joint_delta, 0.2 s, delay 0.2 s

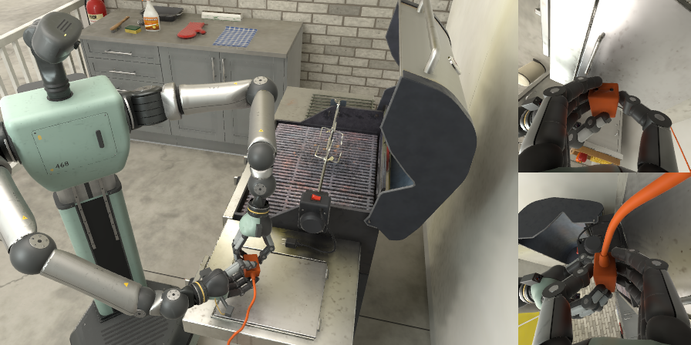R joints 71 -5 -119 51 26 32 -86, 565 308 106, -5 99 -12, -10 -12 -99, 25, tips 0 -21 144, 23 19 146, 0 21 146, -23 21 146. L joints 105 67 -112 106 -63 9 17, 534 327 114, 17 -27 -95, 40 90 -18, 36, tips 0 27 144, 23 -12 143, 0 -27 147, -23 -26 147. Torso joints 789. Camera 1251 -64 1056, -68 40 -61, 51 86 -1

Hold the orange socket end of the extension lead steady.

R499500500500501501500485t500516494i500494498m500489497r500491497 L499501500501500500500502t500501500i500500500m500499500r500499501
